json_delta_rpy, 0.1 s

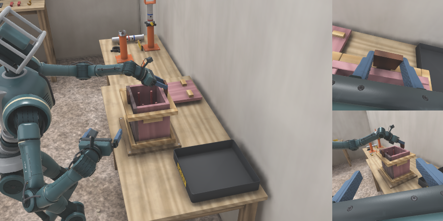R 317 -398 414, 52 85 -7, 85 -51 10, 110. L 720 42 307, 83 -10 -54, -12 -99 0, 53. Base. Camera 149 -1497 1241, 29 78 -56, 93 -36 0

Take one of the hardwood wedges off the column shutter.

{"left": {"position": {"x": -0.3, "y": 0.8, "z": 23.7}, "rotation": {"roll": -0.8, "pitch": 0.6, "yaw": 0.7}, "grip": 0.39}}
